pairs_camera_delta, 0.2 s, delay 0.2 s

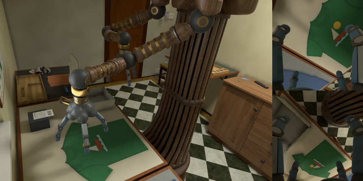R -103 -94 1312, -9 88 47, 51 45 -73, 195, tips 0 -110 179, 109 0 179, 0 109 179, -109 0 179. L -250 201 857, -9 88 47, -38 -46 80, 195, tips 0 110 179, 110 0 179, 0 -110 179, -110 0 179. Base. Camera 1568, 9 -88 -47

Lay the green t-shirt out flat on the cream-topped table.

R: position x=+1 y=+0 z=-1 rotation rx=-0.1 ry=+0.0 rz=+0.0 | L: position x=+1 y=+0 z=-1 rotation rx=-0.1 ry=+0.0 rz=+0.0 | base forward=+37 left=+62 turn_left=+0.0
